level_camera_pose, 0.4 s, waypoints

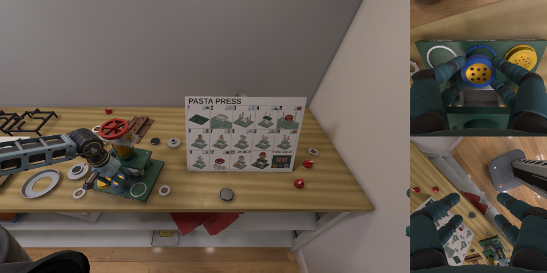R 301 243 86, 0 100 0, -62 0 -79, 50, tips 19 -33 131, 19 33 131, -19 32 131, -19 -33 131. L -325 594 350, 3 100 6, -97 1 25, 33, tips 19 25 131, 19 -25 131, -19 -26 131, -19 26 131. Base. Head 17 46. Camera 669, 0 72 70, 100 0 0
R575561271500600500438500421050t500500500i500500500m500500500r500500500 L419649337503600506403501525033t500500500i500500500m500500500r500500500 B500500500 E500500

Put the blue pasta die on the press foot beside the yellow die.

L418650338502600507403500523018t500494498i500510497m500510497r500488497
